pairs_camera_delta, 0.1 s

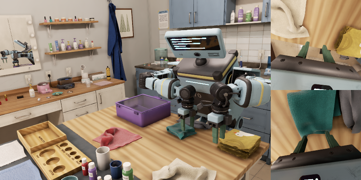R 302 212 1226, 7 96 28, 82 -21 53, 62. L 358 206 912, 6 96 27, 77 -22 60, 44. Base. Camera 619, -7 -96 -27

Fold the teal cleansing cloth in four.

R: position x=+0 y=-2 z=+2 rotation rx=-0.1 ry=-1.9 rz=-0.5 | L: position x=+0 y=+0 z=+0 rotation rx=-0.1 ry=+0.0 rz=+0.1
